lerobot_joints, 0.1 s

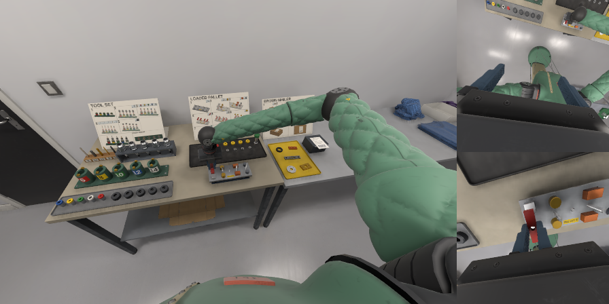R joints 85 30 -108 109 -101 73 -99, 665 -17 105, 0 -1 -100, 1 -100 1, 17. L joints 161 53 -105 112 -34 113 -116, 420 263 870, 0 0 -100, 0 -100 0, 110. Torso joints 828. Base. Head -10 45. Camera 143 -12 739, 69 -12 -71, -17 -98 0
{"right_j1.pos": 85.1, "right_j2.pos": 29.9, "right_j3.pos": -107.7, "right_j4.pos": 109.4, "right_j5.pos": -101.4, "right_j6.pos": 72.7, "right_j7.pos": -98.9, "right_grip.pos": 15, "left_j1.pos": 161.1, "left_j2.pos": 53.4, "left_j3.pos": -105.4, "left_j4.pos": 111.5, "left_j5.pos": -34.4, "left_j6.pos": 112.8, "left_j7.pos": -115.7, "left_grip.pos": 100, "t1.pos": 828.2, "forward.pos": 0.0, "left.pos": 0.0, "turn_left.pos": 0.0, "pan.pos": -10.0, "tilt.pos": 44.9}

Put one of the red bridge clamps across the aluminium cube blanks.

{"right_j1.pos": 85.0, "right_j2.pos": 29.9, "right_j3.pos": -108.3, "right_j4.pos": 109.3, "right_j5.pos": -101.7, "right_j6.pos": 72.2, "right_j7.pos": -98.8, "right_grip.pos": 0, "left_j1.pos": 161.1, "left_j2.pos": 53.4, "left_j3.pos": -105.4, "left_j4.pos": 111.7, "left_j5.pos": -34.4, "left_j6.pos": 112.7, "left_j7.pos": -115.6, "left_grip.pos": 100, "t1.pos": 829.4, "forward.pos": 0.0, "left.pos": 0.1, "turn_left.pos": 0.0, "pan.pos": -10.0, "tilt.pos": 44.9}
